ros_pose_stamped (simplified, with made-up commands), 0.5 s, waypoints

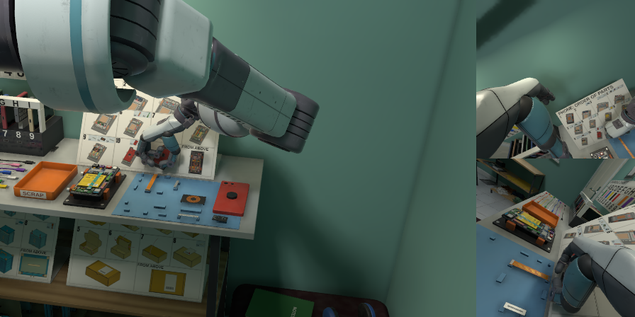R 731 -158 28, 0 0 -100, 20 98 0, 2, tips 24 42 133, 27 75 135, 9 54 93. L 726 -4 509, 0 0 -100, -100 0 0, 119, tips 22 14 152, 30 -130 154, 6 -130 154. Camera -634 -375 707, 91 -1 -42, 2 -100 7
right_pose: {position: {x: 0.7306, y: -0.1577, z: 0.0285}, orientation: {x: 0.099, y: 0.995, z: 0.000, w: 0.002}}
right_gripper: {position: 0.0024}
right_thumb: {thumb_x: 0.0238, thumb_y: 0.0415, thumb_z: 0.1334}
right_index: {index_x: 0.0267, index_y: 0.0746, index_z: 0.1355}
right_middle: {middle_x: 0.0089, middle_y: 0.0540, middle_z: 0.0927}
left_pose: {position: {x: 0.7262, y: -0.0042, z: 0.5087}, orientation: {x: 0.707, y: -0.708, z: 0.000, w: 0.003}}
left_gripper: {position: 0.1190}
left_thumb: {thumb_x: 0.0215, thumb_y: 0.0135, thumb_z: 0.1519}
left_index: {index_x: 0.0299, index_y: -0.1297, index_z: 0.1536}
left_middle: {middle_x: 0.0058, middle_y: -0.1302, middle_z: 0.1545}

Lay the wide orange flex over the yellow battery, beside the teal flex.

right_pose: {position: {x: 0.7295, y: -0.1575, z: 0.0247}, orientation: {x: 0.099, y: 0.995, z: 0.000, w: 0.002}}
right_gripper: {position: 0.0027}
right_thumb: {thumb_x: 0.0239, thumb_y: 0.0415, thumb_z: 0.1333}
right_index: {index_x: 0.0259, index_y: 0.0751, index_z: 0.1354}
right_middle: {middle_x: 0.0089, middle_y: 0.0541, middle_z: 0.0924}
left_pose: {position: {x: 0.7260, y: -0.0041, z: 0.5087}, orientation: {x: 0.706, y: -0.708, z: 0.000, w: 0.003}}
